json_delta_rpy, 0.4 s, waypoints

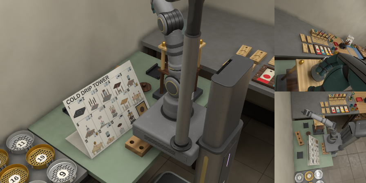R 336 -237 489, 4 -1 -100, -77 -64 -2, 34, tips 13 15 104, 20 61 105, 5 62 105. Base. Camera -516 1022 1237, 48 -61 -63, -79 -61 -1

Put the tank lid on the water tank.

{"arm": {"position": {"x": 43.9, "y": 8.8, "z": -90.0}, "rotation": {"roll": 0.5, "pitch": -0.4, "yaw": -0.7}, "thumb": {"thumb_x": 0.0, "thumb_y": 1.4, "thumb_z": -0.2}, "index": {"index_x": 0.0, "index_y": 1.0, "index_z": 0.3}, "middle": {"middle_x": 0.0, "middle_y": 1.2, "middle_z": 0.1}}, "base": {"forward": -0.1, "left": 0.0, "turn_left": 0.0}}
